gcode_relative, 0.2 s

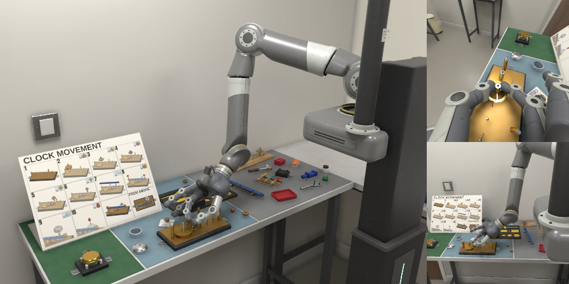R 292 490 927, -23 79 -57, 95 30 4, 8, tips 0 -17 176, 30 99 174, 0 14 178, -30 94 176. Camera -691 1082 1599, 78 -53 -34, -56 -83 0

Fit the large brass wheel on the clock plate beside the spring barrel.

G91 G1 X0.0 Y0.0 Z0.0 A0.0 B0.0 C0.0 S11.2
M100 (thumb) 0.0 -4.3 0.6
M100 (middle) 0.0 4.9 1.2
